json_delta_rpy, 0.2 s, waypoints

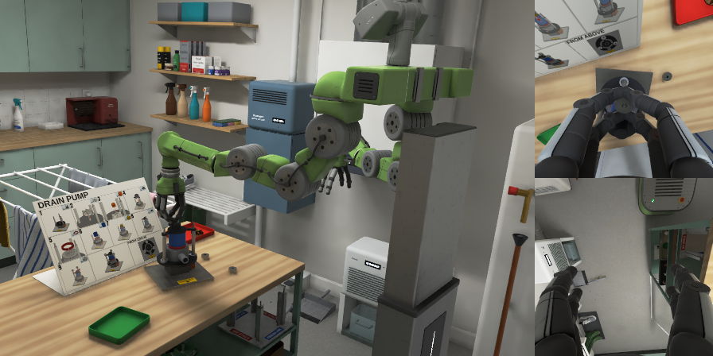R 466 -394 209, 0 0 -100, 0 100 0, 126, tips 18 -74 147, 18 74 147, -18 74 147, -18 -74 147. L 648 294 179, 0 0 -100, -20 -98 0, 0, tips 20 2 145, 18 -4 146, -18 -2 145, -18 5 147. Base. Camera -624 1213 759, 65 -71 -26, -73 -68 5

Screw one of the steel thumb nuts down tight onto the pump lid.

{"right": {"position": {"x": -0.6, "y": 0.0, "z": 0.3}}, "left": {"position": {"x": -0.6, "y": 0.4, "z": 1.3}, "rotation": {"roll": 0.0, "pitch": 0.0, "yaw": -10.9}, "thumb": {"thumb_x": -1.0, "thumb_y": -8.1, "thumb_z": -4.1}, "index": {"index_x": 0.0, "index_y": 15.5, "index_z": -8.0}, "middle": {"middle_x": 0.0, "middle_y": 12.7, "middle_z": -6.9}, "ring": {"ring_x": 0.0, "ring_y": -17.5, "ring_z": -9.5}}, "base": {"forward": 0.0, "left": -0.2, "turn_left": 0.0}}
